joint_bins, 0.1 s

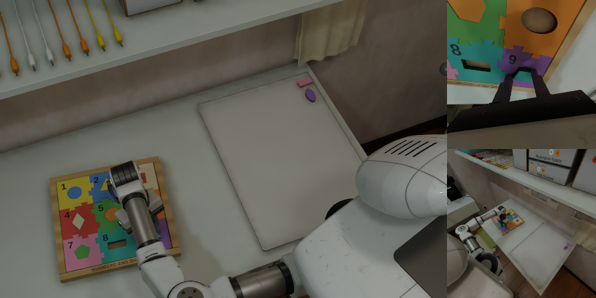R joints -82 95 95 99 80 96 -20, 630 276 41, -23 -2 -97, 5 -100 1, 39. Torso joints 541. Base. Camera -19 538 1426, 44 -34 -83, -60 -80 1

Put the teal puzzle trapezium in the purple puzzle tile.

128 128 128 128 128 128 127 90 128 128 128 128
